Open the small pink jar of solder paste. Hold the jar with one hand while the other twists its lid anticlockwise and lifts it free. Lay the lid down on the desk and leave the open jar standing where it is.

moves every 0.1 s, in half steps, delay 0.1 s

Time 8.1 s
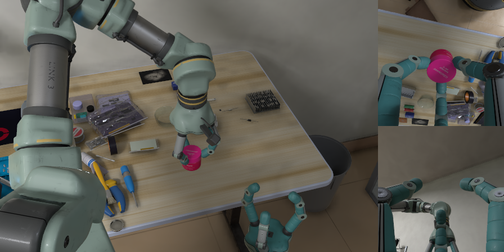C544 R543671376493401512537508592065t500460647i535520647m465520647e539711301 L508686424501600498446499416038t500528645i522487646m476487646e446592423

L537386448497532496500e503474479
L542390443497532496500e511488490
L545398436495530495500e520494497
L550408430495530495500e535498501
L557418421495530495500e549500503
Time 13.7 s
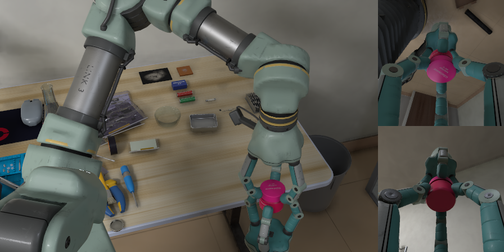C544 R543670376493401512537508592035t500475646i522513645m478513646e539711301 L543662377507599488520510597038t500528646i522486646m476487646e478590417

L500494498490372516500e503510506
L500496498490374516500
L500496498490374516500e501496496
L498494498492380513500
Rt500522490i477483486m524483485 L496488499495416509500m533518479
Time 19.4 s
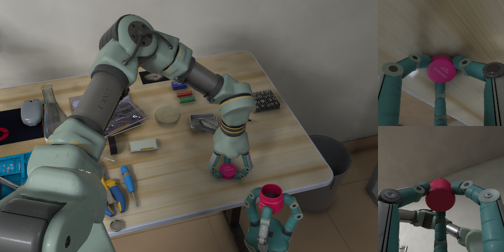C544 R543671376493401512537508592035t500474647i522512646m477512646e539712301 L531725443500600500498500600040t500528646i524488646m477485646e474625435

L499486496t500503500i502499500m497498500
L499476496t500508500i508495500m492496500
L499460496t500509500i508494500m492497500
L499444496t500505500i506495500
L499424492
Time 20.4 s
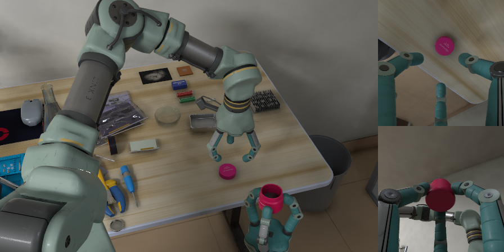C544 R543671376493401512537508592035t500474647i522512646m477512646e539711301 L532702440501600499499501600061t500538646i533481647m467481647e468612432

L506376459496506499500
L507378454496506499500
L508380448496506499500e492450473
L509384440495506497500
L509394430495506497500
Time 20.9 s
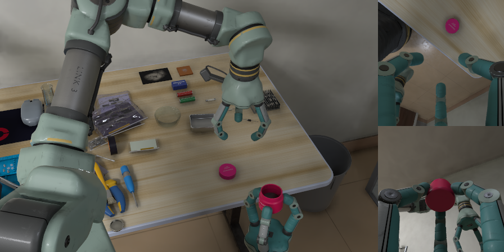C544 R543671376493401512537508592035t500474647i522512646m477512646e539711301 L534675431503600496503504600061t500538646i533481647m467481647e464598426

L510404418495504497500
L514418405495504497500
L514430393493506497500
L517450384493506497500e523480480
Rt500523489i482484490m520484488 L516466378495506497500e529494490
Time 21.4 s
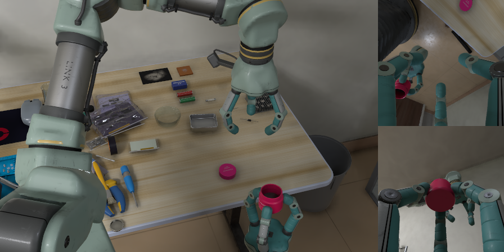C544 R543671376493401512537508592035t500474647i522512646m477512646e539711301 L537654412505600492508507599061t500538646i533481647m467481647e463588419

L517482376496504499500e537500490
L518494378496504499500e547506493
L517512388e550508494
L514530407498502498500
L510546436498502498500
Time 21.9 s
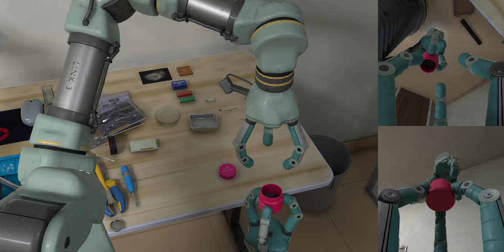C544 R543671376493401512537508592035t500474646i522512646m477512646e539711301 L541651386506599489511510599061t500538646i533481647m467481647e471587416

L506552463
L503548481
L501538492
L499522494
L499508496
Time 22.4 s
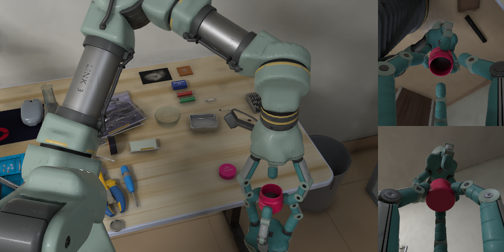C544 R543671376493401512537508592035t500474646i522512646m477512646e539711301 L543662377507599488512511599061t500538646i533481647m467481647e478589416

hold
hold
L498498498t500497501i496502500m504502500
L498500500500500498500t500496501m504503500
Lt500496500i496502500m504503500
Lt500495500i496502500m504503500
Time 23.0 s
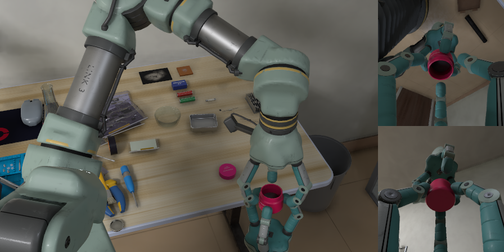C544 R543671376493401512537508592035t500474646i522512646m477512646e539711301 L543663377507599488512511599056t500536647i531482647m469482647e478590416

Lt500494500i496502500m504503500
Li496502500m504502500
Lt500495500i496502500m505502500
Lt500495500i496502500m505502500
Lt500495500i496503500m504502500
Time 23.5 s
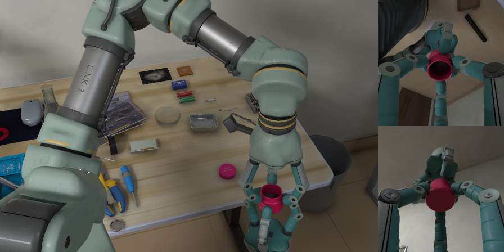C544 R543671376493401512537508592035t500474646i522512646m477512646e539711301 L543663377508599488512511599043t500529647i526485647m475486647e478590417

Lt500495500i496503500m504503500
Lt500500499i501500500m504503500
Lt500495498i494504498m506504498
Lt500489495i487507494m512507494
Lt500489496
hold
Rt500512495i491492496m510492495
Rt500501500i499500500m501500500 L497494496
Rt500499500i501501500m499501500 L497490496
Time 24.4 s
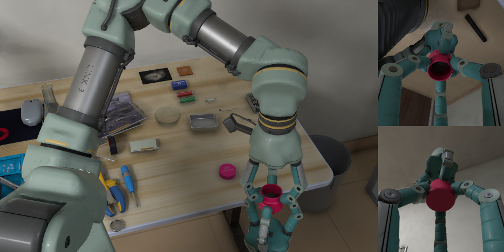C544 R543671376493401512537508592036t500473647i523512646m477512646e539711301 L543663377508599488512511599035t500525646i523487646m479488646e478590417

Rt500498500i502501500m498501500 L498484498
Rt500497500i503501500m497501500 L496472501
Rt500493499i507504500m493504500 L495456505t500489496i487508494m513507494e488494498
Rt500485499i512507500m488507500 L484450517500498500500t500490497i489507495m511506495
Rt500488499i511507500 L471452537500496502500
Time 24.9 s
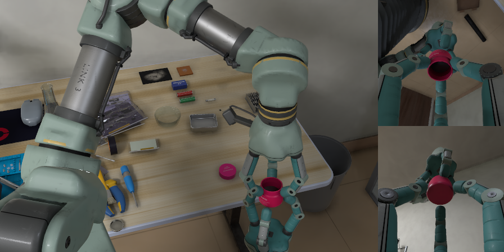C544 R543671376493401512537508592049t500467647i528515646m472515646e539711301 L542658378508599488512511599034t500525646i523487646m479488646e476589416

Rt500493500m493505500 L455464560500490502500
L439480578503484504500
L429498590503478506500e418524535
L424514597503474506500e419536537
L424532597503470508500t500489495i487508494m513507494e421544538
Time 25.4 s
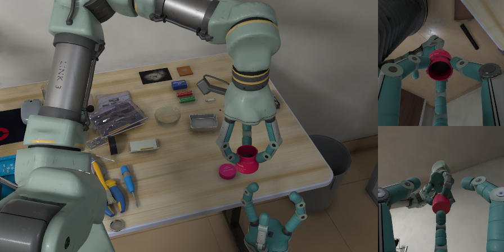C544 R543671376493401512537508592069t500457646i537521646m463521646e539711301 L530653394507599489501511599035t500524647i523487646m479488646e461589420

L427548592505468507500t500488495i485509493m514508493e427548536
L432564583505468507500t500487494i484510492m516509492
L439580576505468507500
L448594567505468505500
L454604558507468505500t500487495
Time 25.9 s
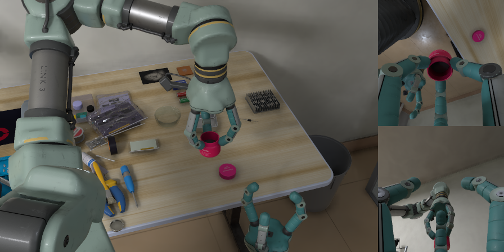C544 R543671376493401512537508592070t500457646i537521646m463521646e539711301 L515667414504600493476508597034t500524646i523487646m479488646e444601428

L459608551507468505500e474568526
L462612544505468505500
L466616540505468505500
L471618535505470503500
L476612526505476503500
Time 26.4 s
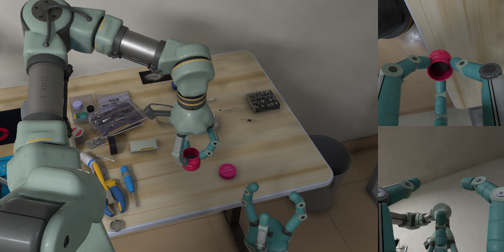C544 R543671376493401512537508592070t500457646i537521646m463521646e539711301 L506693426501600497452503588034t500524646i523487646m479488646e438616434

L481602519504480501500
L488588512504486501500
L493574505
L496558501
L498542498
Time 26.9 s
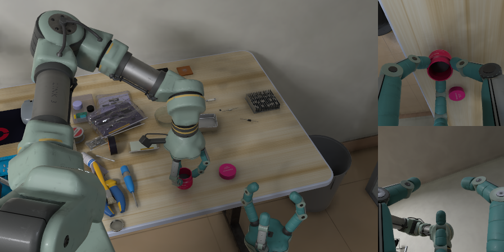C544 R543671376493401512537508592070t500457646i537521646m463521646e539711301 L503715430499600500442500581034t500524646i523487646m479488646e440625437

L500524498t500491497i489507496m511506495
L500510498
hold
Li487508495m512507495
Lt500489496i486508494m513508494
Lt500488495i484509493m515509493
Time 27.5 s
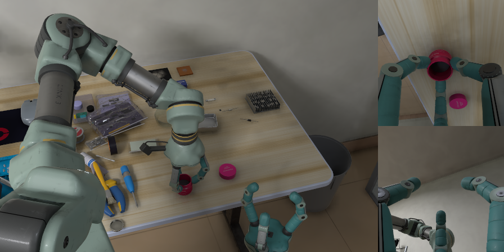C544 R543671376493401512537508592070t500457646i537521646m463521646e539711301 L503720430500600500442500582034t500524646i523487646m479488646e442627438

Lt500494498i492505497m508504497
L498496498t500501500i500500501m500500501
L498494498t500502500i501499500m499499500
L497488496t500503500i502499500m498499500
L497480496t500503500i503498499m497498499e490500500
L499468496t500508500i507496500m493496500e490500500
L499456496t500515500i513492500m486492500e490496498
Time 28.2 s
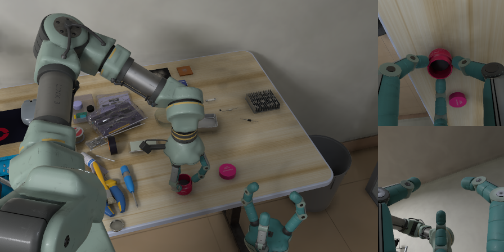C544 R543671376493401512537508592070t500457646i537521646m463521646e539711301 L503718430500600500442500581041t500528647i526485646m476486646e441627437

L497446494t500516500i513493500m485492500e483482495
L492436487t500512500e479482493
L484428476
L476422465i502499500
L468422452
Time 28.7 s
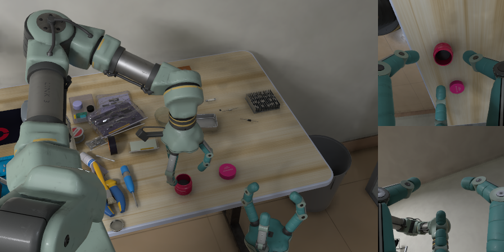C544 R543671376493401512537508592070t500457646i537521646m463521646e539711301 L501705428500600500442500582075t500546647i539478646m461477646e436624436

L466428449
L468438448
L476456461
L486476478
L495490491
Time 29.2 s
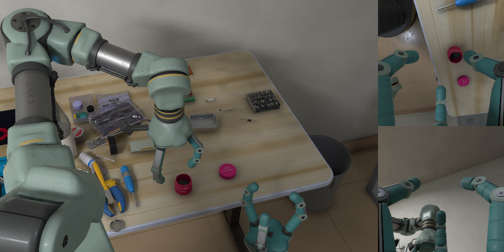C544 R543671376493401512537508592070t500457646i537521646m463521646e539711301 L495692418500600500442500582076t500546647i540477646m461477646e428622434

hold
hold
hold
hold
hold
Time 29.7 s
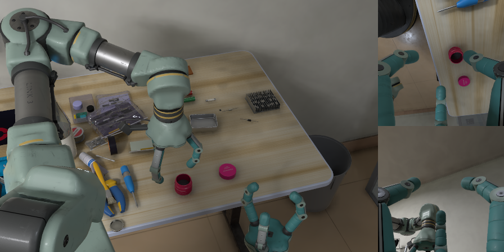C544 R543671376493401512537508592070t500457646i537521646m463521646e539711301 L495691417500600500442500582076t500546647i540477646m461477646e427622434

hold
hold
hold
hold
hold
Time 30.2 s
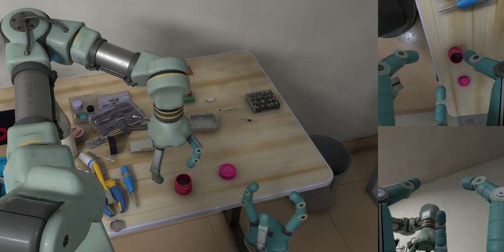C544 R543671376493401512537508592070t500457646i537521646m463521646e539711301 L495691417500600500442500582076t500546647i540477646m461477646e427622434

done
